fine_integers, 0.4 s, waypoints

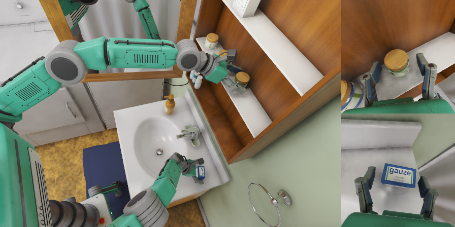R 711 -123 58, 63 -33 -71, -46 -89 0, 92. L 822 21 592, 80 -44 -41, -48 -88 0, 78. Base. Camera 378 -240 1058, 30 44 -85, 89 -45 8
71074,-12274,5830,26647,-6516,11057,9202,82173,2065,59223,23544,-6037,15274,7800,0,0,0

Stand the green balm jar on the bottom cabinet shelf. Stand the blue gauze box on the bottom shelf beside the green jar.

71208,-12160,5822,26649,-6518,11051,9200,82304,2247,59047,23544,-6021,15272,7800,-18,-15,0
